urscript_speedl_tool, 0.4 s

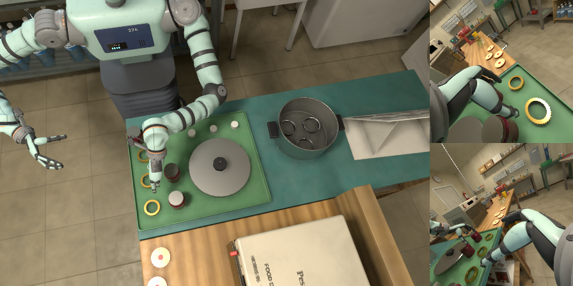R -477 894 346, 96 28 6, 6 0 -100, 81, tips 13 -10 103, 18 89 104, 3 90 105. L -184 975 271, -20 98 -5, -21 1 98, 46, tips 12 1 105, 13 -79 105, 5 -37 62. Base. Camera 1085, 3 92 39, 100 -3 0

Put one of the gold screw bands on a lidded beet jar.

speedl(in_tool([0.000, 0.000, 0.000, 0.00, 0.00, 0.00]), a=5) # right
rq_move(0) # right
set_thumb([0.000, 0.000, 0.000]) # right
set_index([0.000, 0.000, 0.000]) # right
set_middle([0.000, 0.000, 0.000]) # right
speedl(in_tool([0.047, 0.071, 0.123, -0.01, -0.43, -0.12]), a=5) # left
rq_move(108) # left
set_thumb([0.000, 0.000, 0.000]) # left
set_index([0.000, 0.000, 0.000]) # left
set_middle([0.000, 0.000, 0.000]) # left
set_base([0.000, 0.000, 0.000])
